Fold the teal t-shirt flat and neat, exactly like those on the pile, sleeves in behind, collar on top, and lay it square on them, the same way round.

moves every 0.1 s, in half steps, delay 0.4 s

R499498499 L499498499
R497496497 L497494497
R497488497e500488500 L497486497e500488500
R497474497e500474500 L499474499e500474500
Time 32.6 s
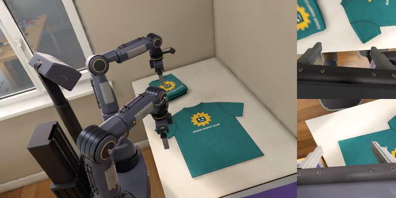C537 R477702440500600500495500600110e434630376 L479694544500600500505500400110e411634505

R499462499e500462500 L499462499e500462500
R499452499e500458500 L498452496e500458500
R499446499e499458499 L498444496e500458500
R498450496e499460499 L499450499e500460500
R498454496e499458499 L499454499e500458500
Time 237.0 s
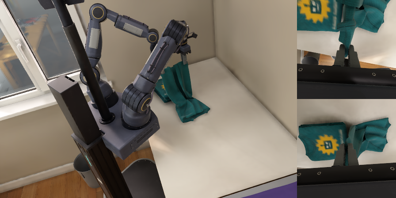C537 R514704589500600500543500410006e505618516 L479703572505599489543488411007e412600583

R481534536 L479534535506500503500
R481534536 L481534536507500501500
R482534535 L481532536509500502500
R481534534 L481534534507500504500
R482532532 L482534532506500503500
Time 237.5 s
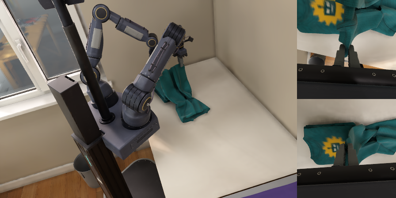C537 R508713599500600500543500410006e503625526 L474713582502600495543494410007e414602586

R482534532 L482536532
R482534532 L482534532
R483534531 L483534531
R485534529 L485532529
R485534529 L485534529
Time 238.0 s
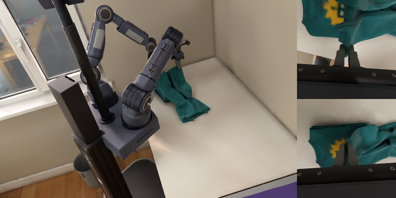C537 R504722608500600500543500410006e500634536 L469723592500600500543500410007e417605588

R486532528 L485534529e507524528
R486532525 L486532528
R486532525 L486532525
R486532525 L486530525
R487530523 L487528523
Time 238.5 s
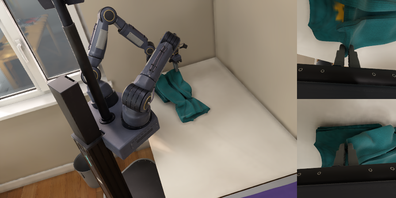C537 R500732617500600500543500410006e496643544 L465732600500600500543500410007e419610594

R487530523 L487530523
R488526522 L488528522
R492516512 L492516512
L497504503
hold
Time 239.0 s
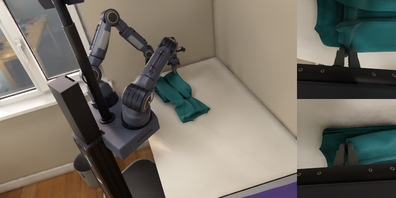C537 R497741624500600500543500410006e492653550 L462740607500600500543500410007e420615600

hold
hold
hold
R501498499 L500498497
L503498497
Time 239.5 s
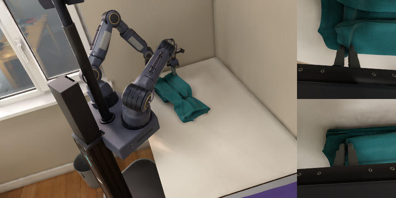C537 R496743625500600500543500410006e490656552 L461743609500600500543500410007e421617601

hold
R500498497
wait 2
R499504499 L497502500
R497510503 L497508503
R496512504 L496510504
R496510504 L496510504
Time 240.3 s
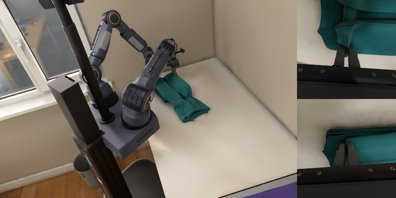C537 R496743625500600500543500410006e490656552 L461743609500600500543500410007e421617601

R497506500
R499502499
hold
hold
R499498499500500500510 L499500499500500500508
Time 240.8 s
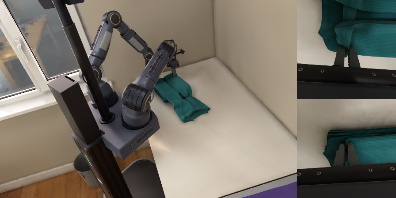C537 R495745627500600500543500410006e489659553 L461745610500600500543500410008e421619602

R499498499500500500508
hold
hold
hold
hold
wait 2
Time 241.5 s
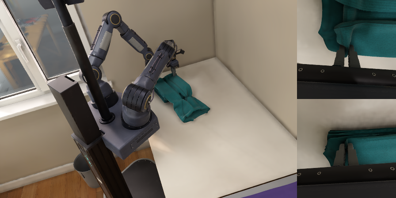C537 R495746627500600500543500410013e489660553 L461745610500600500543500410016e421619602

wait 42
R500500497500500500508 L499498499501500501508
R497500500 L497498503
R496498504500500500516 L496500504500500500515
R495498506 L495500506
R495498506500500500513 L496498507500500500515
R495498506 L497498506
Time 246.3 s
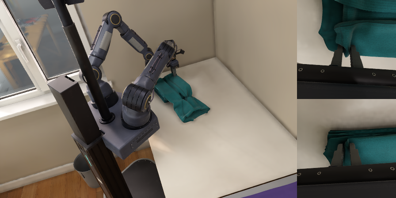C537 R495746627500600500543500410014e488660554 L461745610500600500543500410016e422619602

R496498504501500501508 L496498504500500500507
R496500504 L496498504
R495498506501500499500 L495498506
R495498506 L495500506
R495498506 L495500506
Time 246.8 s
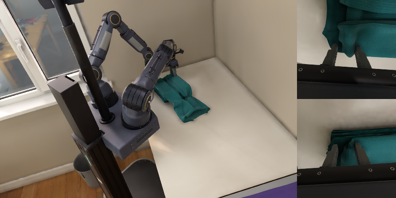C537 R494746629500600499543499410044e486662555 L460745612500600500543500410045e420619604

hold
L500498500
hold
hold
R500488497 L499490499
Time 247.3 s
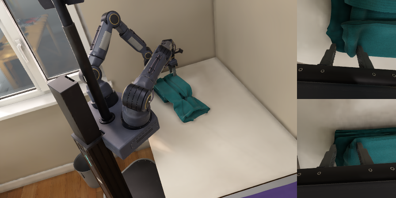C537 R493746631500600500543500410046e484664556 L459745614500600500543500410046e419619605

R500480497 L499482499
R500474497 L499478499
R498474496 L500476497
R500472494 L501476496
R502474491 L502474491
R505476488 L504476490
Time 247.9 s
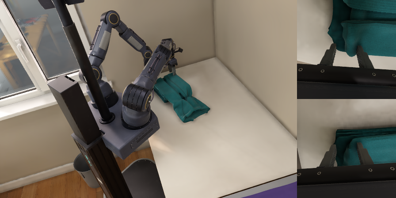C537 R493743631500600500543500410046e484662556 L459743615500600500543500410046e417617604

R504480487 L505480488
R502488491 L502488491
hold
hold
R498498496
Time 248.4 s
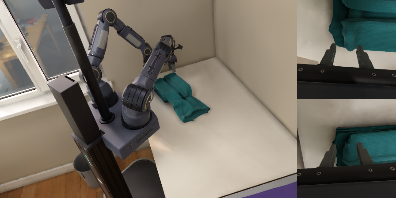C537 R494737630500600500543500410046e486656554 L459737613500600500543500410046e415614602

hold
hold
R512494478 L509492478
R522488458 L518488457
R528484445 L525486442
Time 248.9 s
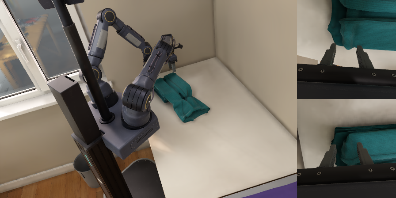C537 R494736629500600500543500410046e486656554 L459736613500600500543500410046e415613602

R527486441 L525486439
R528486439 L524488438
R529486438 L525488436
R531488436 L528490433
R533490433 L529490432
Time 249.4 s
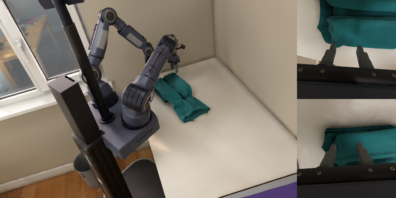C537 R499734620500600500543500410046e495646546 L464734603500600500543500410046e418611596

R535492432e537474450 L527492431
R533494433 L529494432
R532496432 L530496430
R532498432 L530498430
R532500432 L529500429
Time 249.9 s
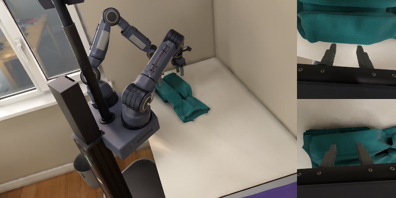C537 R508731603501600500543500410046e504635533 L471731586500600500543500410046e425609587

R530500433 L529500432
R532502432 L529502432
R532504435 L528504433
R532506435 L528506433
R528504439 L526506438e527516470
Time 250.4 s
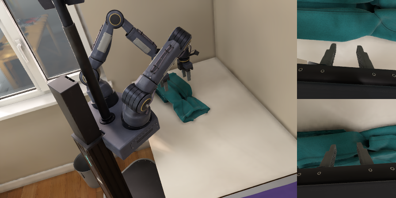C537 R517731585500600500543500410046e511629520 L480731567500600500543500410046e433610576

R527506441 L525506439
R527508443 L524508441
R524508446 L523510445
R520508454 L519508452
R510504471 L510504471
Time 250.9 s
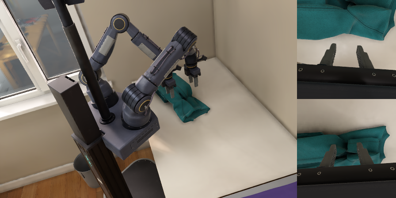C537 R525733569500600500543500410046e515625508 L488733550500600500543500410046e440614566

R502500489
L499498501
L499498501
hold
hold
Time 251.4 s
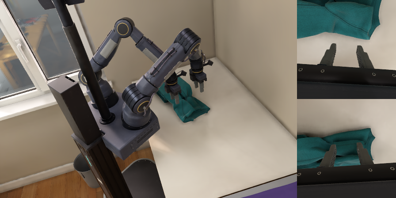C537 R530735559500600500543500410046e517624501 L492735541500600500543500410046e444617559

hold
R496498502 L496498502
hold
hold
L497500500
hold
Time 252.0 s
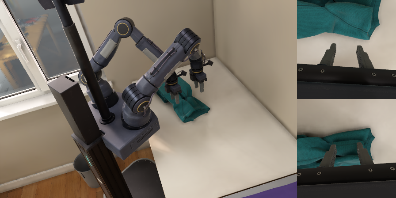C537 R530735559500600500543500410046e517624501 L492735541500600500543500410046e444617560

R494504500 L500504503
R487512499 L505510507
R483518498 L511518512
R480520498 L512522514
R480522498 L512524514
R480524498 L511524512
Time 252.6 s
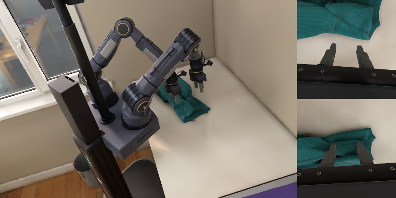C537 R529736559500600500543500410046e517625502 L493736542500600500543500410046e445618560

R481526497 L512526511
R483528498 L510526509
R484528499 L508528510
R487528499 L506528508
R490528499 L505530507
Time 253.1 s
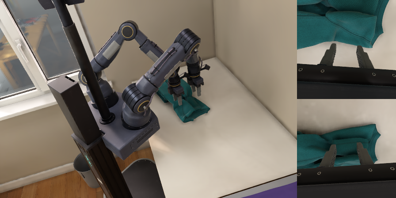C537 R525743559500600500543500410046e517627505 L496743545500600500543500410046e449624561

R493528499 L502528504
R496528499 L500530503
R496528499 L499530501
R496528499 L497528500
R497526500 L497526500
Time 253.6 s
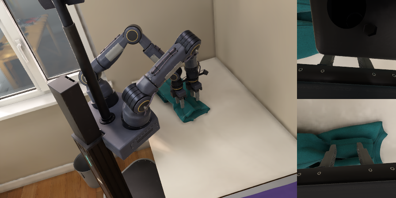C537 R522751558500600500543500410046e518631509 L498751547500600500543500410046e453630562

R497524500 L497526500
R499522499 L497526500
R499518499 L499518499
L497508500
hold
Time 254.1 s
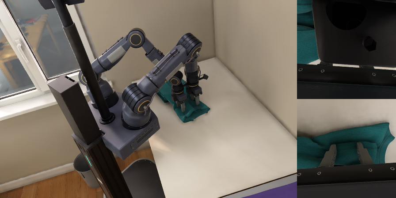C537 R522758558500600500543500410046e519636512 L498759547500600500543500410046e456636561

hold
hold
R499500501500504500500 L496500499500496500500
R501500501500508500500 L496500499500492500500
R503500503500510500500 L494500497500490500500
R503500503500510500500 L491500498500490500500
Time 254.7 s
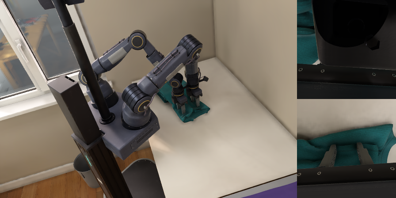C537 R522761558500600500543500410046e520637513 L499761547500600500543500410046e457637561

R503500503500512500500 L490500496500488500500
R503500503500512500500 L490500496500488500500
R503500503500512500500 L491500498500490500500
R504500504499512499500 L491500498500490500500
R504500504500510497500 L491500498500490500500
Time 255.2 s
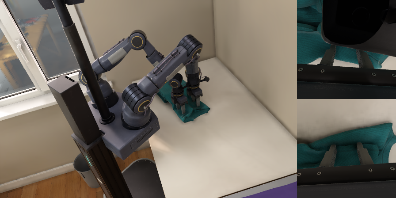C537 R523761559500600500535500406046e520638514 L498761547500600500551500414046e456637559

R503500503501508499500 L491500498500490500500
hold
R500500500500502500500
hold
hold
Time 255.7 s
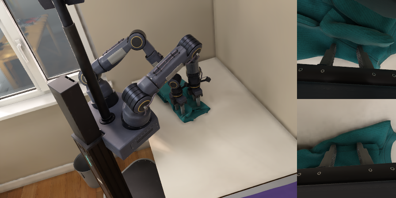C537 R524761559500600500527500404046e519638514 L496761546500600500559500419046e456636558

hold
R499484501500498500500 L499484499500502500500
R500470500500494500500 L499468499500506500500
R500464500501492499500 L499458499500508500500
R501466499501492499500 L499460499500508500500
R503468500500492500500 L500468500500508500500
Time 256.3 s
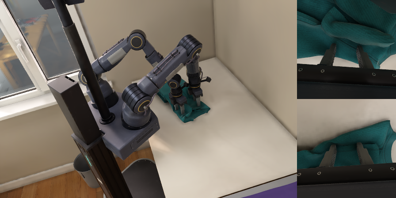C537 R524761559500600500526500403046e519637514 L496761546500600500559500420046e456635557

R507472498500492500500 L501476501500508500500
R513478498500492500500 L509484502500508500500
R521482495499492499500 L519490503500506500503
R531486493500492500500 L532496507500506500500
R539488489500494500500 L542496511500508500500
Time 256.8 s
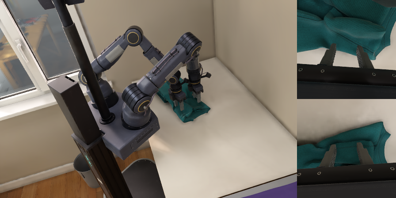C537 R525752559500600500532500405046e519632509 L496752546500600501553501416046e452629559

R543490488500494500500 L544496510500508500500
R542490486500492500500 L543496509499508499504
R535492485500492500500 L532498507499506499500
R523494486499494499500 L519500506500506500500
R514496488 L509506502
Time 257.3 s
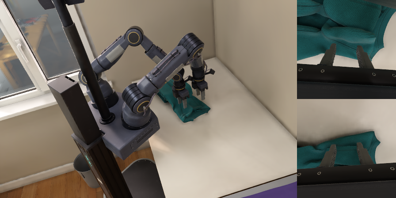C537 R534748557500600500539500408046e521633504 L504750547500600501548501412046e454633561

R508498488 L501516499
R505500488 L497528500
R502498489 L497534500
R501498490 L497538500
R500498492 L497536500
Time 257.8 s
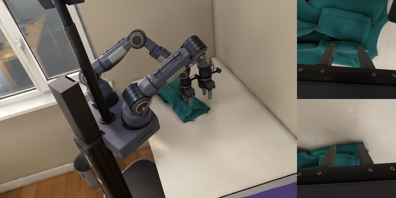C537 R541747554500600500543500410046e523634500 L511751549499600500543500410050e457638562

L499522501
hold
R497498500
hold
L497500500500500500497
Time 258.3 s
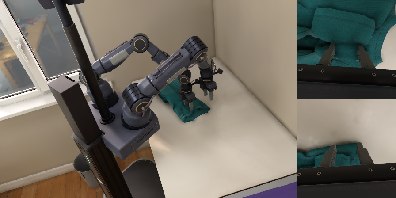C537 R542747551500600500543500410046e523633499 L511760549499600500543500410050e459644561

R497500495 L496486499e496492507
R497502489500500500497 L496470499e491480510
R496504486 L494462497
R495504488 L495464493500500500497
R492504488 L495474490
R494504489 L494488489
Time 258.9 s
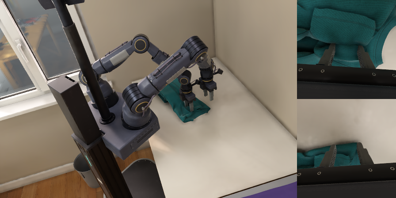C537 R542748551500600500543500410046e523633498 L511758549500600500543500410047e458642563

R494504489 L489496485
R491504489500500500496 L489496479501500499496
R488504489 L486496471
R490502491 L483498466500500500500
R491502492 L481498461
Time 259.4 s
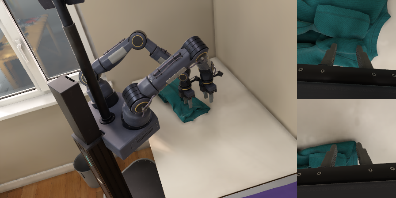C537 R541749547500600500543500410043e523633497 L510752546500600500543500410044e457638561

R488504492500500500497 L478498459500500500496
R485504492 L476498455
R487502494 L476498455
R487502496 L478498453
R489502498 L478498456
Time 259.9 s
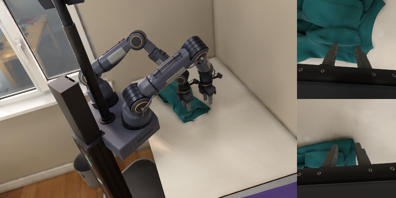C537 R539751545500600500543500410036e523632496 L506752538500600500543501410035e456635555

R491500498 L484500473
hold
hold
hold
R497506500 L499504499
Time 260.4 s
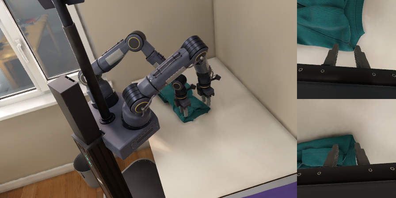C537 R537752544500600500543500410036e523632497 L501752526500600501543501410036e455633547

R497512500 L499510499
R497516500 L497516500
R499516499 L499516501
R499518499 L499518501
R499518499 L497518500
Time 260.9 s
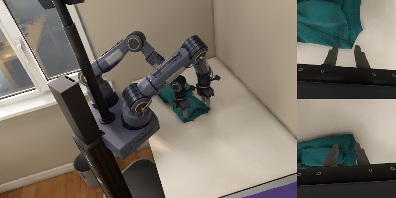C537 R536753543500600500543500410036e523633497 L501753526500600501543501410036e456634547

R497516500 L497518500
R496516499 L499516499
R496516499 L497516500
R499514499 L497514500
R499508499501500499497 L497508500
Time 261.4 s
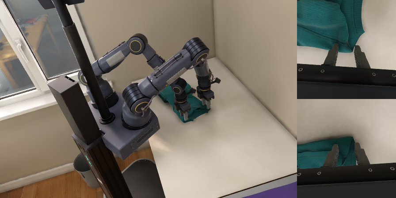C537 R537758543500600500543500410036e524636499 L501758526500600501543501410036e457638547

R497502500501500499496
R497498500500500500508 L497500500500500500497
hold
hold
L497500500499500499496
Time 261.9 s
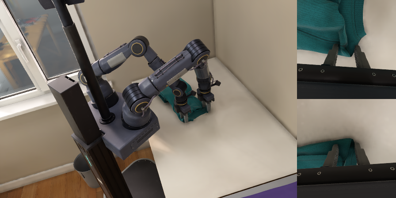C537 R536761543500600500543500410036e525638500 L501761526500600501543501410036e458640546

L497498500499500499508
hold
L499500499
hold
hold
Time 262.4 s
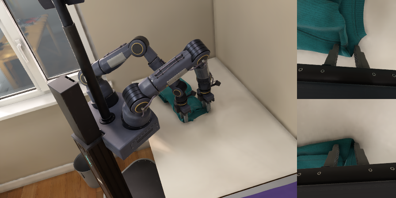C537 R536761543500600500543500410034e525638500 L501761526500600500543500410032e458640546

R497500500500500500495 L497500500500500500495
hold
hold
hold
hold
hold
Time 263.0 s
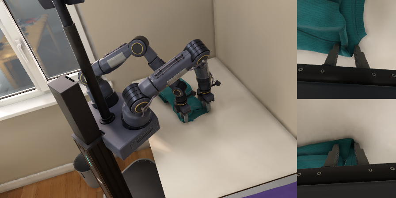C537 R536761543500600500543500410034e525638500 L501761526500600500543500410034e458640546

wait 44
R497498500499500499494 L497498500500500500494
L497498503
R496500504500500500490 L496500504500500500490
R496500504 L496500504500500500490
R496498504500500500493 L496500504500500500490
R495498506 L495500506
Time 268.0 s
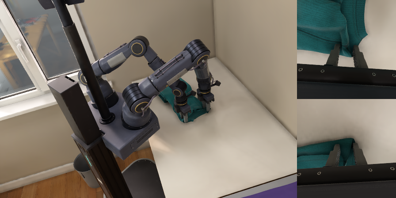C537 R536761543500600500543500410028e525638500 L501761526500600500543501410029e458640546

R495500506501500499496 L495500506499500499495
R495500506 L495500506
R496498504500500500495 L496498504500500500495
R496498504 L496500504
R496500504 L496500504
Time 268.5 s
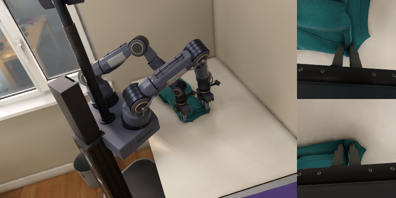C537 R536761544500600500543500410007e525638501 L500761527499600500543501410007e458639547

R495500506 L495500506
R495498506 L495500506
R496498504 L496500504
hold
hold
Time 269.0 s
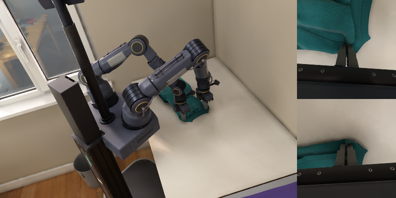C537 R535761546500600500543500410002e525638502 L500761528500600500543500410003e458639548

hold
R497476500 L496476502
R497452503 L496452502
R496438504 L495438503
R495438503 L493438505
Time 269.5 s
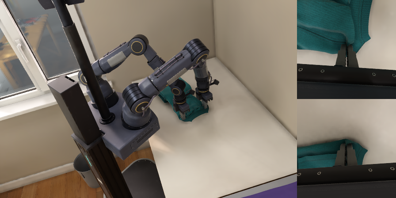C537 R535761546500600500543500410002e525638502 L499761529500600500543500410003e458639549

R495434506 L493434507
R493434507 L493434507
R492432512 L491434510
R491430516 L491432513
R490428520 L488428519
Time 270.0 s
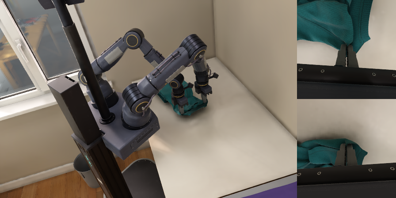C537 R534746547500600500543500410002e521629497 L499746530500600500543500410003e452628551

R488430522 L487428523
R486430525 L484428526
R485430529499500499500 L483430528e461462532
R483432533 L482434532499500499500
R481434536497500497500 L481436536498500496500
